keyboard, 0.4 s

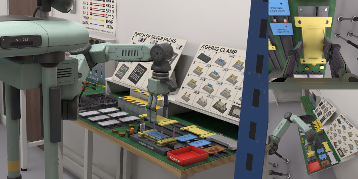R 113 500 1665, 0 100 0, -79 0 -61, 55. Base. Camera 1424, 1 23 97, 100 -4 0

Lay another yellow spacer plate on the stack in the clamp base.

> a1 f6 x10
